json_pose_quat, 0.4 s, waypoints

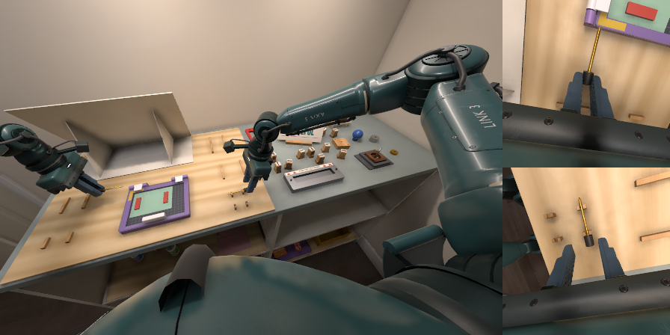R 440 -109 916, -1 25 -97, 100 0 -1, 34. L 546 352 918, -1 -25 -97, -100 0 1, 12. Base. Camera 107 -23 1342, 67 -20 -71, -28 -96 0
{"right": {"position": [0.440, -0.109, 0.916], "rotation": [0.093, -0.701, -0.701, -0.086], "gripper": 0.034}, "left": {"position": [0.546, 0.352, 0.918], "rotation": [0.093, 0.702, -0.701, 0.089], "gripper": 0.012}, "base": [0.000, 0.000, 0.000]}

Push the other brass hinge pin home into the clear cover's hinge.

{"right": {"position": [0.446, -0.110, 0.887], "rotation": [0.093, -0.698, -0.705, -0.086]}, "left": {"position": [0.547, 0.351, 0.919], "rotation": [0.091, 0.701, -0.702, 0.089], "gripper": 0.000}}
